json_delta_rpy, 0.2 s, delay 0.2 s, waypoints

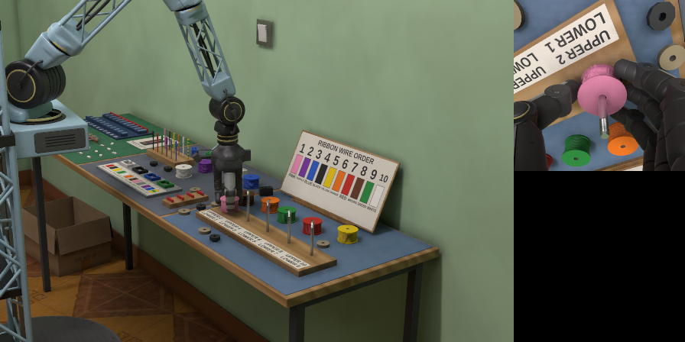R 541 -260 55, 4 2 -100, 39 92 3, 48, tips 0 -33 176, 30 25 177, 0 38 179, -30 24 176. Base. Camera -384 -2140 821, 45 84 -31, 88 -47 1

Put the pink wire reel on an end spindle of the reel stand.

{"arm": {"position": {"x": 0.1, "y": -0.1, "z": -8.1}, "rotation": {"roll": -0.2, "pitch": -0.2, "yaw": -0.1}, "grip": 0.22, "thumb": {"thumb_x": 0.0, "thumb_y": 7.0, "thumb_z": -1.9}, "index": {"index_x": 0.0, "index_y": -1.0, "index_z": -0.1}, "middle": {"middle_x": 0.0, "middle_y": -12.0, "middle_z": -3.1}}}
